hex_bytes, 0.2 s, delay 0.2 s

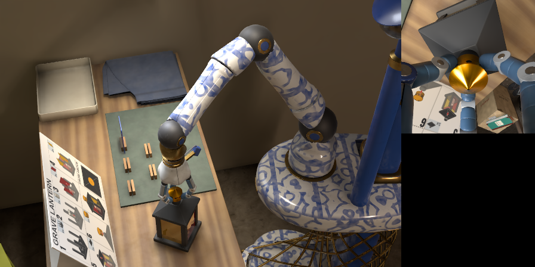R -82 1366 1058, 0 100 1, 30 1 -96, 29, tips 0 -22 146, 20 11 146, -20 12 146. Base. Camera 2384, -1 73 69, 100 1 0

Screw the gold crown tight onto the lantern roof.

7FD7FA80080F7FDD22E67800800800800800800800800800800800800
